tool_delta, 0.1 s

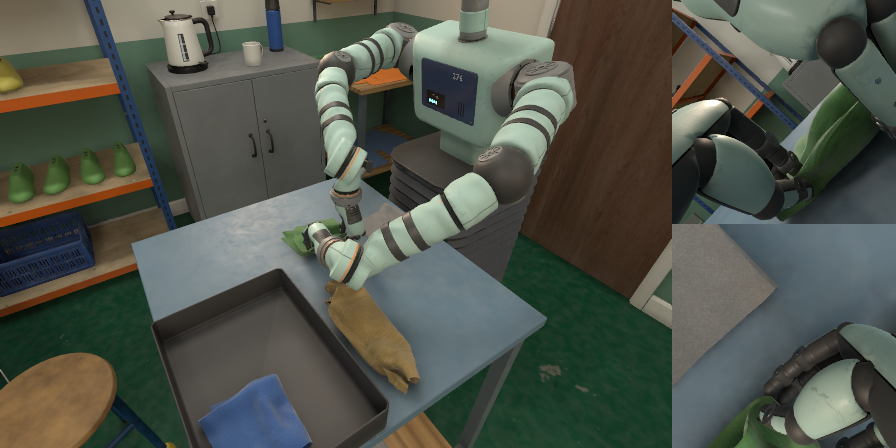R 16 547 681, -30 83 48, 44 56 -70, 8, tips 12 30 103, 18 49 106, 4 51 105. L -57 552 648, -29 83 48, 43 56 -71, 0, tips 14 -28 104, 18 -41 105, 3 -40 104. Base. Camera 576, -1 60 80, 100 1 0

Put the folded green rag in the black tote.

R500498497500500500525t501487501i500513500m500510500 L500500500t502473487i497519489m501507496 B500500500
